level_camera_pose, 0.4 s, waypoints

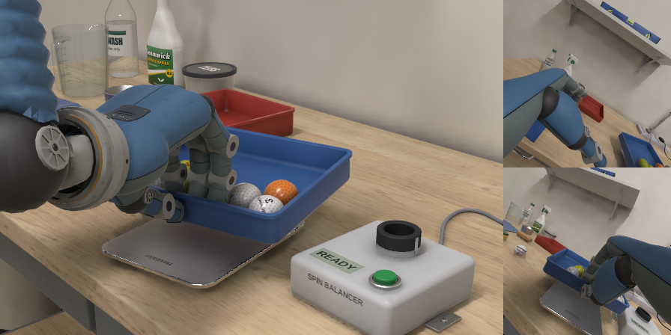R -89 334 806, 23 81 54, 38 -58 72, 0, tips 28 62 197, 38 88 200, 7 86 199, -21 87 193. L -479 177 1084, 89 41 -22, -28 11 -95, 154, tips 26 17 196, 37 -167 199, 7 -168 200, -22 -169 194. Camera 420, 0 35 94, 100 0 0
R478584451523581554538442572000t500500500i500500500m500500500r500500500 L380544521589541478472511405154t500500500i500500500m500500500r500500500

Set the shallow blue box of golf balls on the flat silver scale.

R471587436520582554534442574000t500526491i499482492m501493496r500498499 L380544521589541479472511405154
